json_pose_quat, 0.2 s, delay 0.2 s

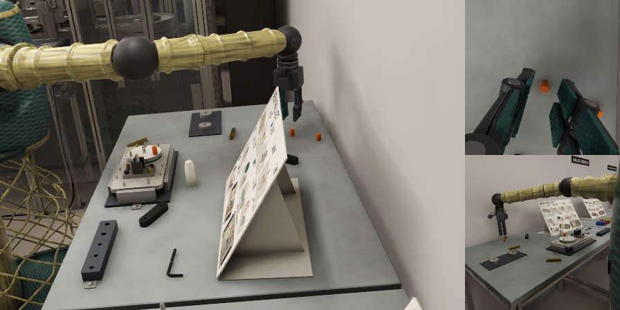R 888 -535 75, 1 0 -100, 68 -73 1, 30. Base. Camera 149 -1936 672, 32 85 -42, 92 -39 -8
{"arm": {"position": [0.888, -0.535, 0.075], "rotation": [0.003, 0.931, 0.365, 0.003], "gripper": 0.030}, "base": [0.000, 0.000, 0.000]}

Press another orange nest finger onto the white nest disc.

{"arm": {"position": [0.895, -0.534, 0.057], "rotation": [0.003, 0.931, 0.365, 0.004]}}
